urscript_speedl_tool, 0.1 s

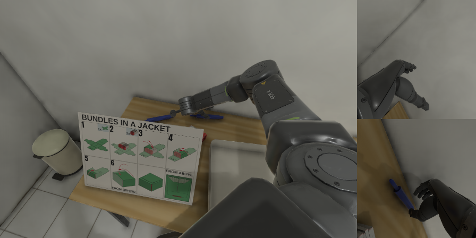R 159 638 614, 61 79 4, 7 -10 99, 40, tips 15 20 125, 21 74 126, 4 74 126, -13 75 122, -28 77 109. L -493 125 301, 72 -1 69, 69 5 -72, 96, tips 15 12 123, 21 -106 124, 4 -106 125, -13 -107 122, -28 -104 102. Base. Head -36 48. Camera 692, 1 75 66, 100 -1 0

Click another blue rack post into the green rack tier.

speedl(in_tool([0.043, 0.005, 0.059, 0.00, 0.00, 0.00]), a=5) # right
rq_move(150) # right
set_thumb([0.000, 0.000, 0.000]) # right
set_index([0.000, 0.000, 0.000]) # right
set_middle([0.000, 0.000, 0.000]) # right
set_ring([0.000, 0.000, 0.000]) # right
set_little([0.000, 0.000, 0.000]) # right
speedl(in_tool([0.000, 0.000, 0.000, 0.00, 0.00, 0.00]), a=5) # left
rq_move(0) # left
set_thumb([0.000, 0.000, 0.000]) # left
set_index([0.000, 0.000, 0.000]) # left
set_middle([0.000, 0.000, 0.000]) # left
set_ring([0.000, 0.000, 0.000]) # left
set_little([0.000, 0.000, 0.000]) # left
set_base([0.000, 0.000, 0.00])
set_head([0.00, 0.00])
